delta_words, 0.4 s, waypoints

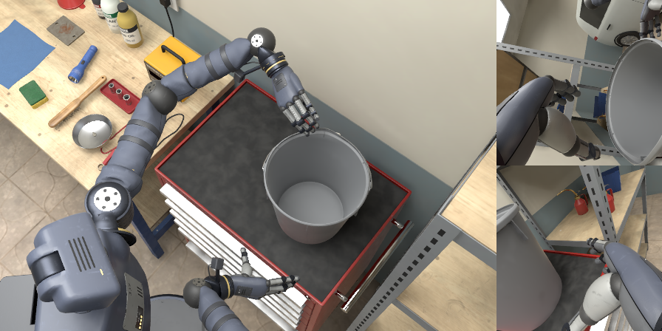R 4 1384 396, 43 51 75, 87 0 -50, 96, tips 14 -31 114, 24 133 108, 4 128 120, -14 114 120, -27 95 107. L 105 1145 700, 67 68 -31, 6 37 93, 86, tips 15 4 125, 21 -97 126, 4 -97 125, -13 -97 122, -28 -98 106. Camera 2486, -3 89 45, 100 4 0

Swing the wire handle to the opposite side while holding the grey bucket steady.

R away 1t500500500i500502498m500500501r500500500l500499500 L away 1 tipaway 0 open 1t500500500i500500500m500500500r500500500l500500500
